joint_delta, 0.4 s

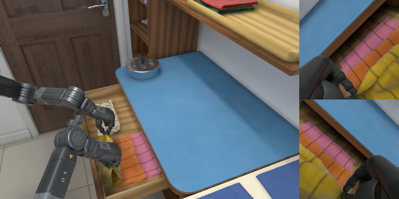R joints 48 28 -59 108 21 -83 54, 498 -74 768, 0 0 -100, 99 13 0, 0, tips 15 37 124, 17 51 124, 7 45 63, -11 43 56, -22 42 51. L joints 37 27 -44 103 19 -77 39, 518 125 737, 0 1 -100, -99 14 0, 0, tips 15 -31 125, 19 -45 123, 7 -45 63, -11 -43 56, -22 -42 51. Torso joints 234. Base. Camera 478 -631 1470, 24 76 -61, 95 -32 -3

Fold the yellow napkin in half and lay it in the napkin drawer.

R504478497404496571472500t501507498i501495498m500500500r500500500l500500500 L524481488417505553484500t501489497i500505498m500500500r500500500l500500500 B500500500
